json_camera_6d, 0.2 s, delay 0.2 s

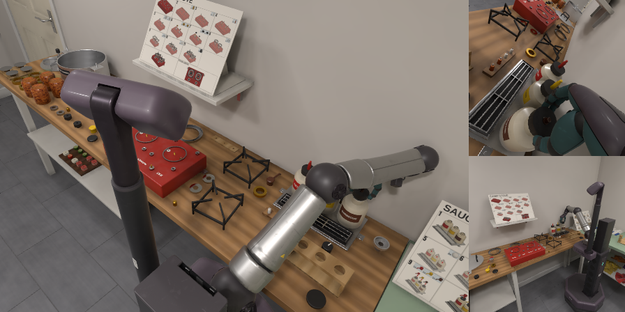R 433 121 1096, -5 76 65, -76 -45 46, 46, tips 15 15 124, 24 76 125, 7 76 126, -11 43 56, -22 42 51. Base. Camera 942, 5 -76 -65
{"arm": {"position": [0.433, 0.121, 1.096], "rotation": [-0.643, 0.477, -0.599, -0.764, -0.448, 0.463], "gripper": 0.046, "thumb": [0.015, 0.015, 0.124], "index": [0.024, 0.076, 0.125], "middle": [0.007, 0.076, 0.126], "ring": [-0.011, 0.043, 0.056], "little": [-0.022, 0.042, 0.051]}, "base": [0.000, 0.000, 0.000]}

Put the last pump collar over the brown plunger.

{"arm": {"position": [0.433, 0.129, 1.104], "rotation": [-0.643, 0.477, -0.599, -0.764, -0.448, 0.463], "gripper": 0.031, "thumb": [0.016, 0.027, 0.123], "index": [0.024, 0.070, 0.125], "middle": [0.007, 0.070, 0.124], "ring": [-0.011, 0.043, 0.056], "little": [-0.021, 0.041, 0.051]}, "base": [0.000, 0.000, 0.000]}
